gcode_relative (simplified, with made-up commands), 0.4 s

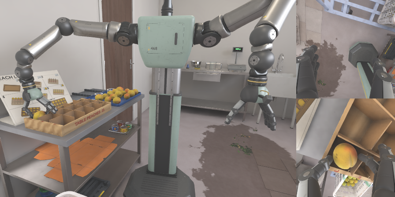R 335 -662 72, -7 14 -99, -40 90 16, 60, tips 0 -40 145, 23 82 144, 0 38 147, -23 85 142. L 431 364 163, 0 0 -100, 0 -100 0, 126, tips 0 76 145, 23 -74 147, 0 -74 147, -23 -74 147. Base. Camera 1098 89 421, -95 -17 -27, -18 98 2

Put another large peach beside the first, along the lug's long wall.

T1 G91 G1 X-12.1 Y0.2 Z41.2 A-0.4 B0.4 C-0.3 S75.9
T1 M100 (thumb) 0.0 -6.0 0.0
T1 M100 (index) 0.0 13.1 -8.1
T1 M100 (middle) 0.0 6.5 0.0
T1 M100 (ring) 0.0 10.2 -7.1
